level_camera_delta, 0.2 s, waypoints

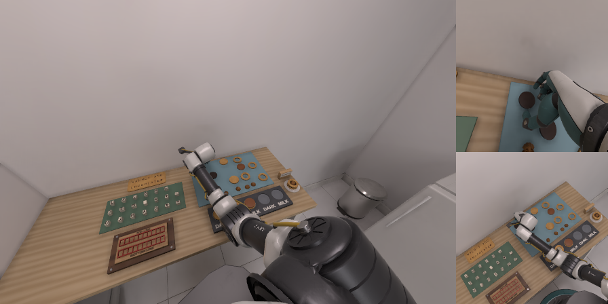R -157 613 595, -24 97 -2, -2 2 100, 38, tips 15 10 115, 15 83 116, 6 43 74, -10 40 66, -21 39 59. Base. Camera 661, 0 65 76, 100 -1 0

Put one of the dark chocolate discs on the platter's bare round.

R493511510502502500501t500501500i500500500m500500500r500500500l500500500 B500500500
